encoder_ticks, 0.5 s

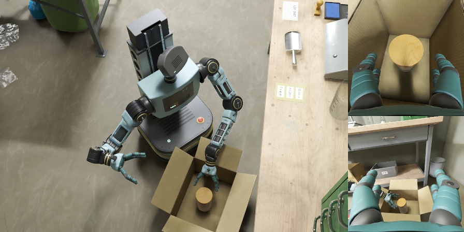R joints -1 43 65 120 -67 87 -110, 372 -402 708, 77 63 -11, 62 -78 -10, 112, tips 19 -66 131, 19 66 131, -19 66 131, -19 -66 131. L joints 39 15 -77 80 -154 37 -68, 492 -98 213, 45 -54 -71, -77 -63 0, 112, tips 19 66 131, 19 -66 131, -19 -66 131, -19 66 131. Torso joints 166. Camera 1070 -520 2370, -44 22 -87, 56 82 -8
2036,2539,2787,3409,1284,3041,802,112,19,-66,131,19,66,131,-19,66,131,-19,-66,131,2494,2213,1171,2953,300,2466,1277,112,19,66,131,19,-66,131,-19,-66,131,-19,66,131,166

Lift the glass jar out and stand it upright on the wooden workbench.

2036,2539,2787,3409,1284,3041,802,112,19,-66,131,19,66,131,-19,66,131,-19,-66,131,2490,2135,1150,2790,313,2376,1246,111,19,66,131,19,-66,131,-19,-66,131,-19,66,131,166
